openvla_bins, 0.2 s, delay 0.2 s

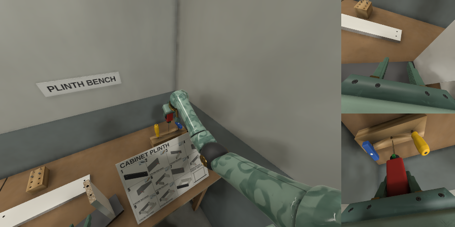R -15 1 731, -28 35 89, -89 27 -38, 42. L -354 432 445, -37 2 93, 88 -31 36, 50. Base. Head -14 37. Camera 694, 0 -80 -60

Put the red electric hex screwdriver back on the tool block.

128 134 133 128 131 128 73 128 128 128 128 128 128 115 128 128 128 128 128
